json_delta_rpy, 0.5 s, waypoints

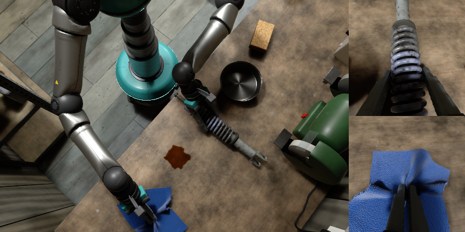R 539 -506 897, 66 -17 -73, -25 -97 0, 6. L 479 -131 907, 64 -9 -76, 3 -99 14, 56. Camera 505 -354 1884, -13 16 -98, 76 65 0

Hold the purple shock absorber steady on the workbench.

{"right": {"position": {"x": -8.2, "y": 16.0, "z": 54.7}, "rotation": {"roll": 0.4, "pitch": 0.8, "yaw": 0.1}, "grip": 0.06}, "left": {"position": {"x": -0.4, "y": -0.7, "z": 0.1}, "rotation": {"roll": 0.0, "pitch": 0.1, "yaw": 0.0}, "grip": 0.57}}
